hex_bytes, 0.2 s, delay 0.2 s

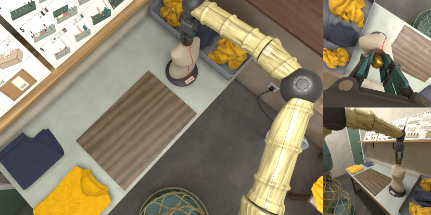R 116 1043 620, 0 100 0, -53 0 -85, 27. Base. Camera 1452, -1 97 26, 100 1 0

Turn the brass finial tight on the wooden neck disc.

8038027FF8008017E8A2C800800800
